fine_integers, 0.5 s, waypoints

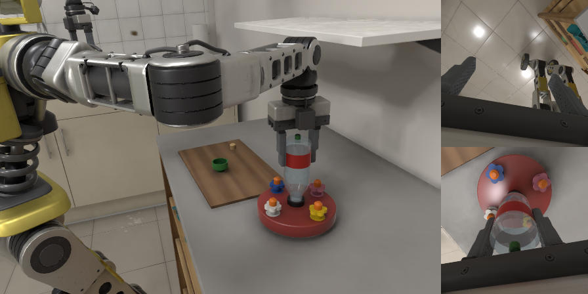R 358 -505 146, 0 0 -100, 80 -60 0, 53. L 374 402 323, 0 0 -100, 0 -100 0, 110. Base. Camera -189 -830 450, 65 65 -40, 69 -73 -7
35806,-50475,14564,28118,13966,-45,5274,37439,40177,32303,31412,-3,-9,11000,0,0,0

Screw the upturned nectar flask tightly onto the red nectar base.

35744,-50489,14567,28292,13614,-41,6823,37420,40194,32302,31407,-3,-15,11000,27,10,6
